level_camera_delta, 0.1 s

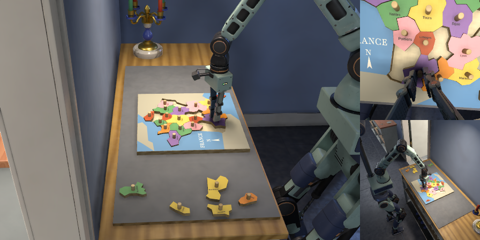R 153 795 1242, 0 100 1, -41 0 91, 17. Base. Camera 1650, 2 55 83, 100 -3 0

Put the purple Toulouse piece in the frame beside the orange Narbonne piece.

R500500500500500500506
